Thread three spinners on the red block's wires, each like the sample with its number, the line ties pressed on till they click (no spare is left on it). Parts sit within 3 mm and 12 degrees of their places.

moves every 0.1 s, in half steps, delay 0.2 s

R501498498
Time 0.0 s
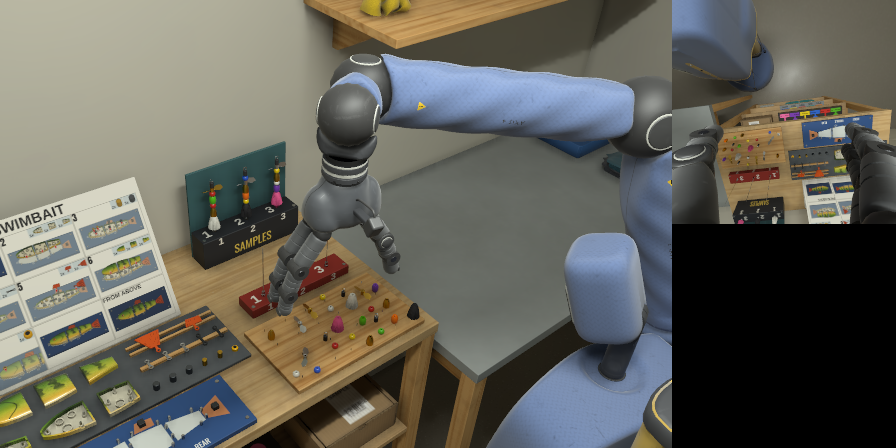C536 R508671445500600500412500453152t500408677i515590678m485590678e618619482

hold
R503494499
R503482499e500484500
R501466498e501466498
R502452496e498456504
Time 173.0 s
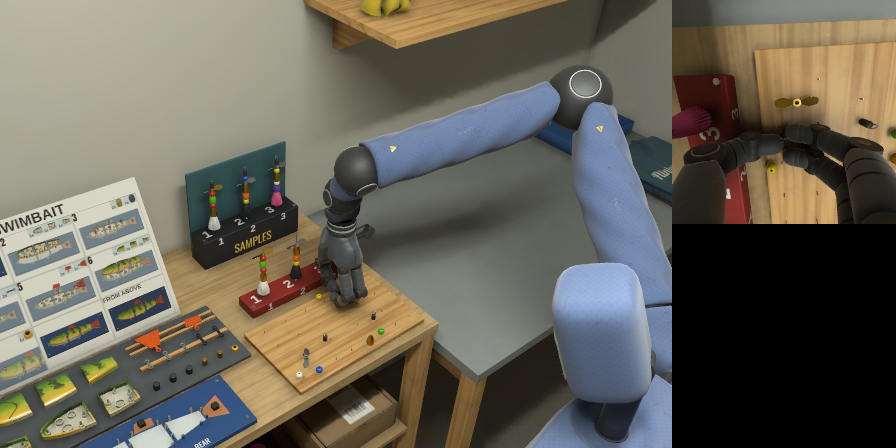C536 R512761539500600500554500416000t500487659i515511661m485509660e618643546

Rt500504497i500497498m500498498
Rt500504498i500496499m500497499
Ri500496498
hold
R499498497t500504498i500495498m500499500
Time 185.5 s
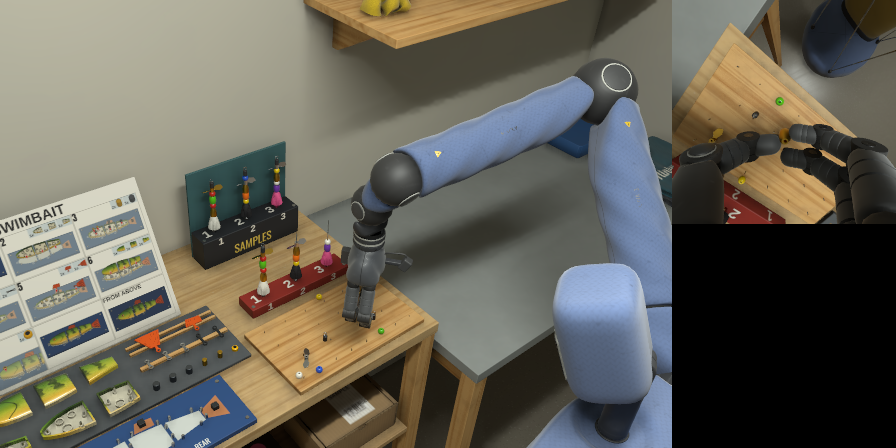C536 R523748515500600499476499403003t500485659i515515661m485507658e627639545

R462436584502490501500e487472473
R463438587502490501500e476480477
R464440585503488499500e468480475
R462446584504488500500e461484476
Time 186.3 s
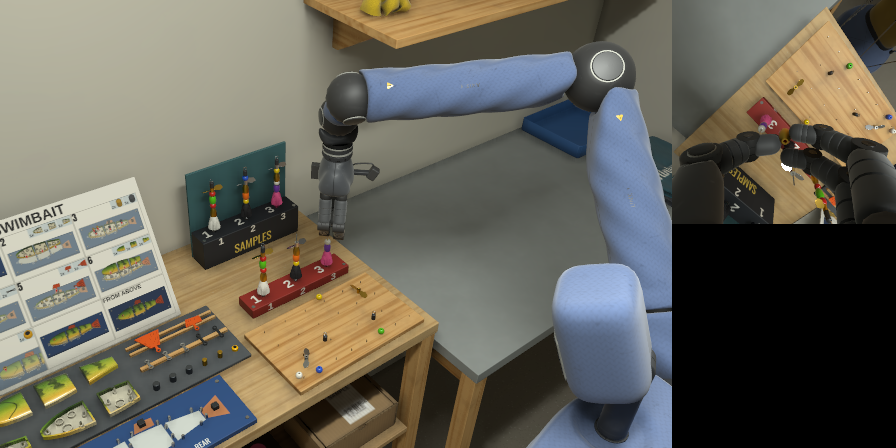C536 R507725553500600499491499400003t500485659i515515661m485507658e618626532

R492502516
hold
R500500496504500502500
hold
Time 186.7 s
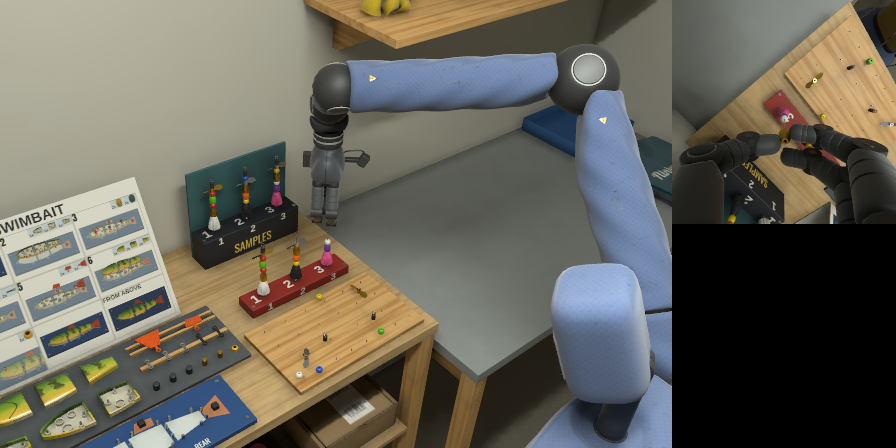C536 R504725561500600499494499400003t500485659i515515661m485507658e611627530

hold
hold
R497502496
R497506496
R499508497
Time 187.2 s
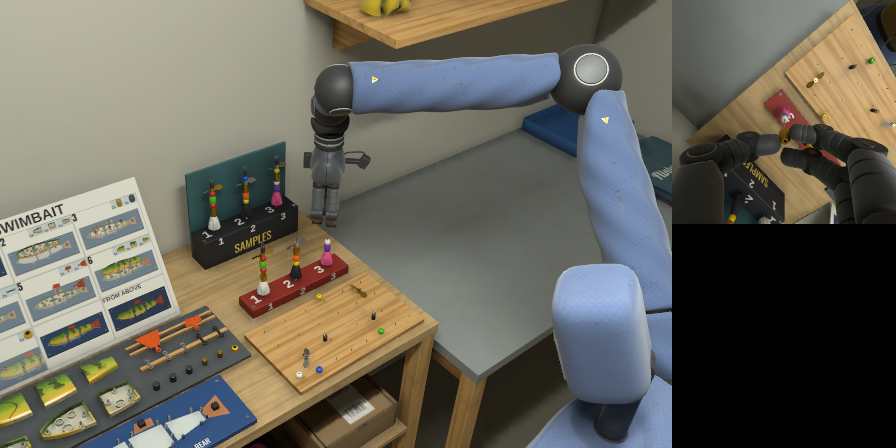C536 R504725561500600500494500400003t500485659i515515661m485507658e612627531

R499508497
R499508497
R500508496
R500504496
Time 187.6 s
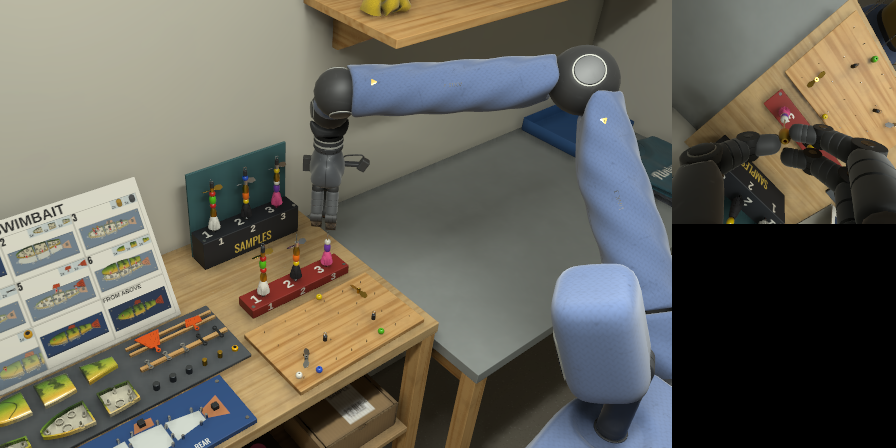C536 R504727561500600500494500400003t500485659i515515661m485507658e612628532

hold
hold
R501506498
R501518498t500505498i500492496
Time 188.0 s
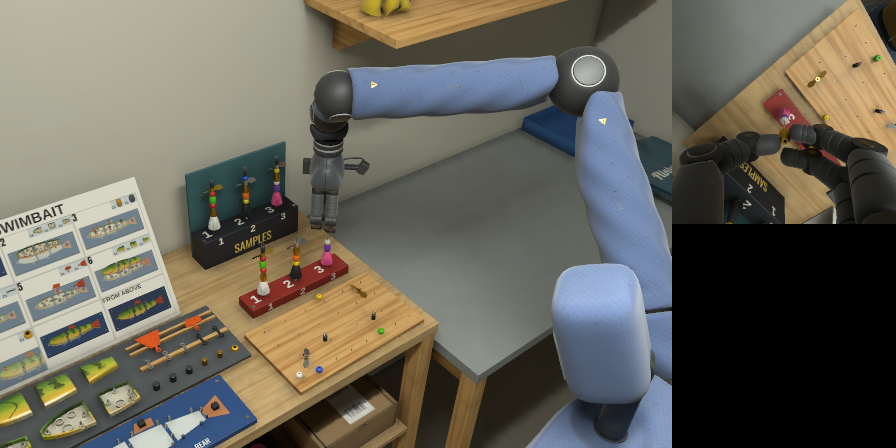C536 R504729561500600500494500400003t500485659i515515661m485507658e612629532

R499534497
R499544497
R499542497
R500530496t500504498i500494497
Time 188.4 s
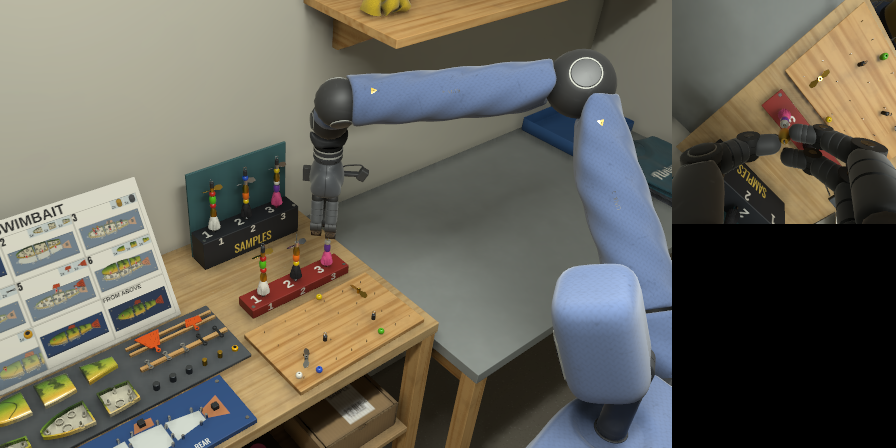C536 R504734561500600500494500400003t500485659i515515661m485507658e612631535

R500514496t500501499i500498499
Rt500499500i500501500m500501500e494500499
Rt500497500i500502500m500503500
Rt500496500i500504500m500504500
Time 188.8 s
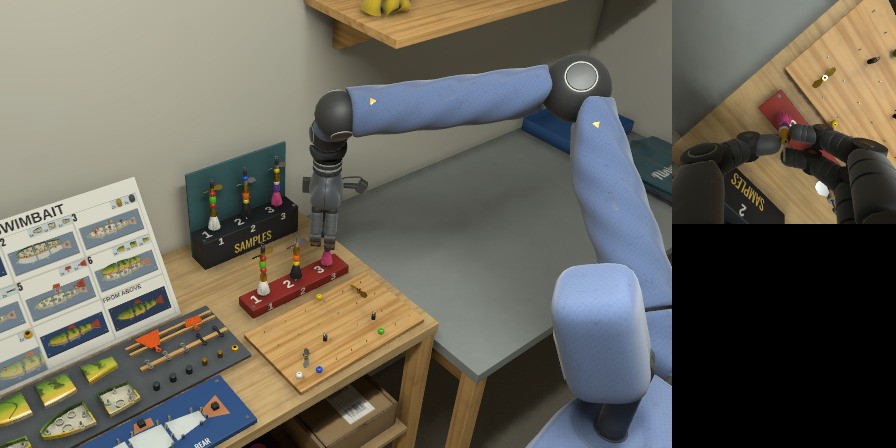C536 R504740561500600500494500400003t500485659i515515661m485507658e612635538

Rt500495500i500505500m500505500
Rt500495500i500505500m500510501
Rt500497500i500502500
Rm500507501
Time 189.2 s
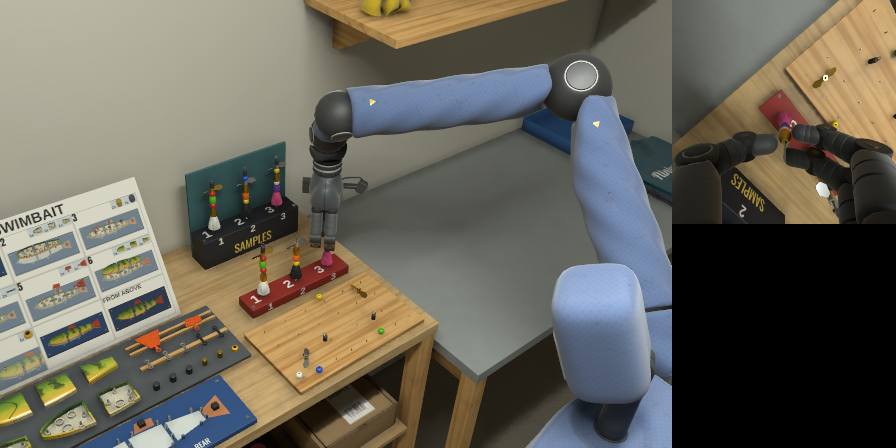C536 R504740561500600500494500400012t500480659i515519661m485511658e612634537

hold
Rm500502501
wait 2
Ri500500499
hold
R499494497
R499486497
R502476496
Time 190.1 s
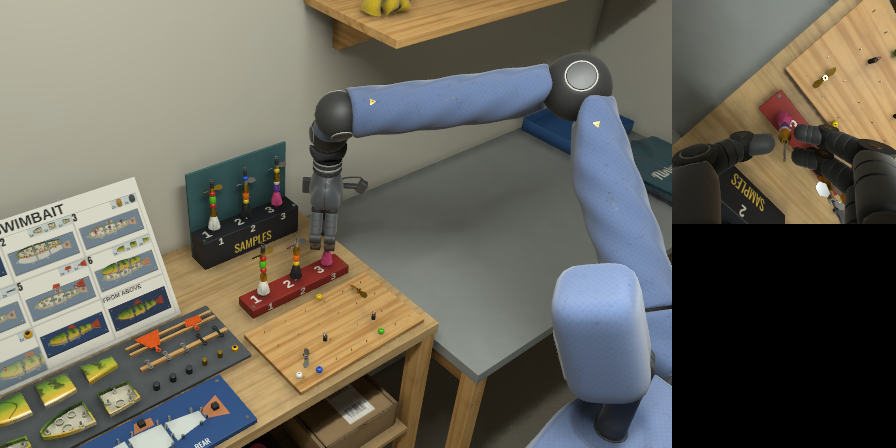C536 R504740561500600500494500400020t500478659i515520660m485520660e612634537

R511462496
R522454496
R547464495t500502499i500499500m500498500
R565482490500502500500t500502500i500498500
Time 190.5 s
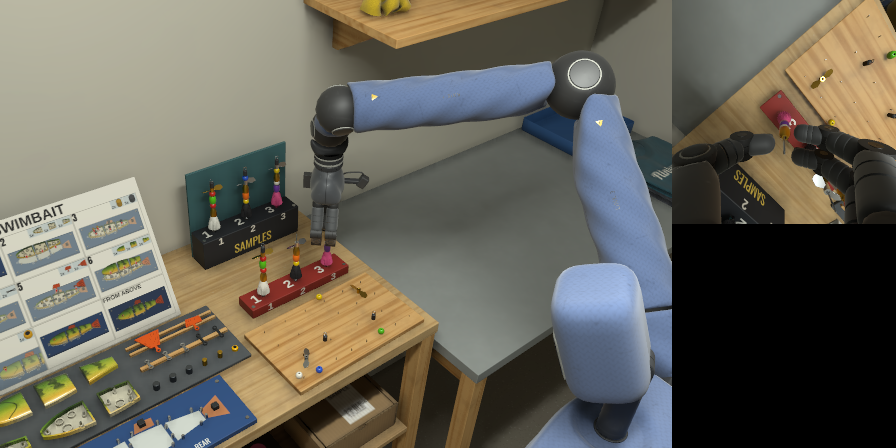C536 R505736561499600500494500400020t500478659i515520660m485520660e613632536

R558502482498514499500t500502499i500499500
R534520472499528497500t500503498i500497499m500498499
R497538461499540497500t500501500i500499500m500501500e495524520
R469550451500548500500t500499500m500501500e470532523
